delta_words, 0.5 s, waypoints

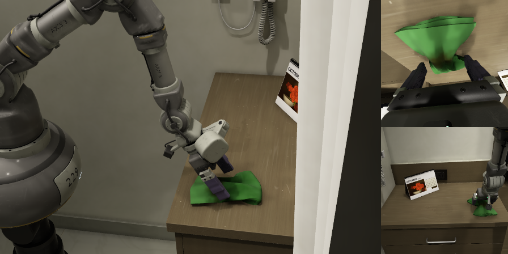R 36 957 1119, 49 87 -7, 14 0 99, 94. Camera 1836, -3 58 82, 100 5 0

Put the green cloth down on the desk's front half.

R left 29 up 94 away 5 tipaway 0
